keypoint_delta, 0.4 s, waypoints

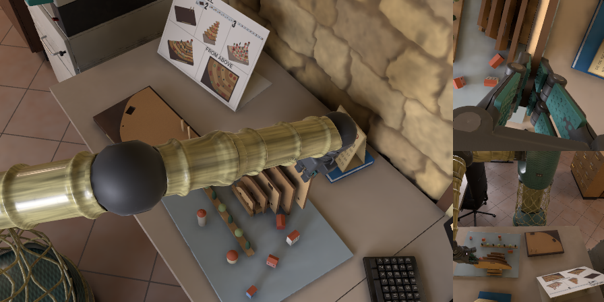R 201 1000 667, -13 97 22, 86 0 51, 8. Base. Camera 1217, 0 81 59, 100 0 0

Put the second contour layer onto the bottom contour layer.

R480459506509499507496499499 B500500500
